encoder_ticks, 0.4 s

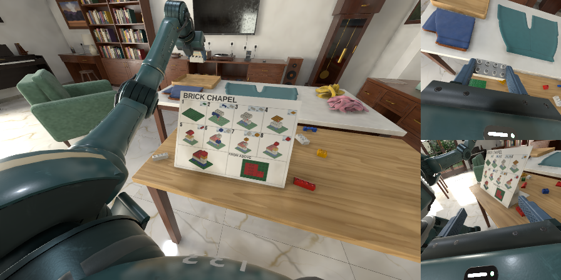R joints 21 37 12 113 -63 89 -44, 396 -204 978, 10 98 -19, 99 -10 3, 110. L joints 91 41 -30 51 -145 83 7, 665 533 1113, 73 26 -63, 33 -94 0, 62. Torso joints 257. Base. Head 36 37. Camera 100 51 1199, 64 47 -61, 59 -81 0
2288,2471,2184,3332,1329,3063,1546,110,3080,2520,1704,2629,398,2990,2128,62,257,0,0,2048,2456,2472

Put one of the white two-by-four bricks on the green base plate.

2288,2471,2185,3332,1329,3063,1545,110,3080,2520,1704,2631,398,2990,2128,51,257,-1,38,2046,2455,2472
